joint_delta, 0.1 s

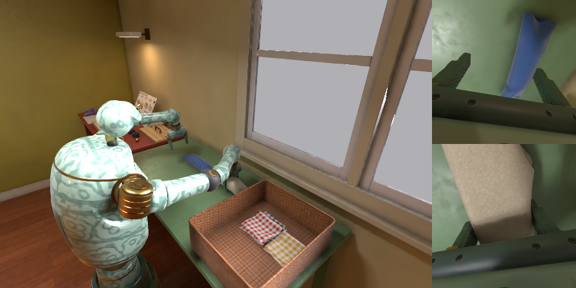R joints 85 -1 -70 37 -142 98 -85, 651 -35 54, 9 13 -99, 100 1 9, 71. L joints 100 59 -85 91 120 -107 -24, 552 369 166, 14 0 -99, 99 1 14, 103. Torso joints 285. Base. Camera -69 -872 819, 54 73 -43, 80 -60 0

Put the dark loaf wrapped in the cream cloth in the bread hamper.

R515512494527505524500498 B500500500
